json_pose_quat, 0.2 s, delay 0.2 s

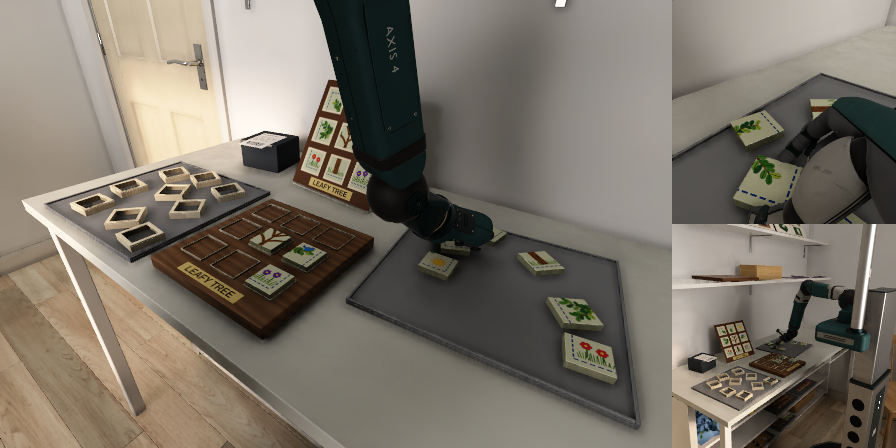R 704 -173 21, 55 34 -77, 52 -85 0, 30, tips 15 15 124, 15 76 126, 6 44 68. Camera 172 -353 351, 66 57 -50, 66 -75 2
{"arm": {"position": [0.704, -0.173, 0.021], "rotation": [0.093, -0.905, -0.253, -0.329], "gripper": 0.030, "thumb": [0.015, 0.015, 0.124], "index": [0.015, 0.076, 0.126], "middle": [0.006, 0.044, 0.068]}}

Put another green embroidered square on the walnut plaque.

{"arm": {"position": [0.703, -0.173, 0.019], "rotation": [0.095, -0.899, -0.235, -0.357], "gripper": 0.032, "thumb": [0.015, 0.013, 0.125], "index": [0.015, 0.079, 0.125], "middle": [0.006, 0.044, 0.067]}}
